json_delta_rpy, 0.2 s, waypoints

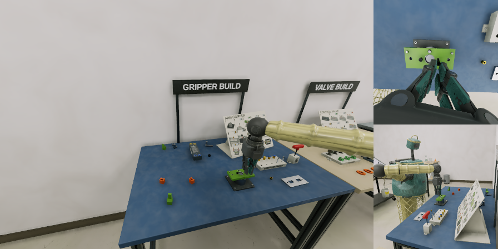R 629 -328 108, 0 0 -100, -8 -100 0, 8. Base. Camera 143 -4 560, 92 -3 -39, -3 -100 0

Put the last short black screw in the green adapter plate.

{"arm": {"position": {"x": 0.2, "y": 0.4, "z": -3.4}, "rotation": {"roll": -0.2, "pitch": 0.0, "yaw": 0.3}, "grip": 0.00}}
